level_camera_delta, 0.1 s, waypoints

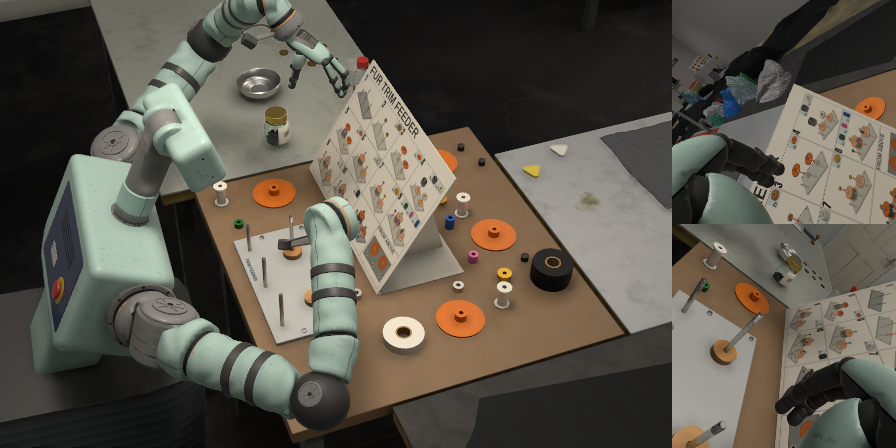R -15 1291 1295, 0 100 0, 6 0 100, 54, tips 12 6 104, 18 72 106, 4 73 105. L -35 1102 1556, 6 100 -2, -94 6 33, 81, tips 13 10 103, 18 -89 104, 3 -89 105. Base. Camera 1428, 0 68 73, 100 0 0

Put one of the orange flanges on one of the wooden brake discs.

R500500498500499500501t500500500i500500500m500500500 L500499498500500500500 B525558431
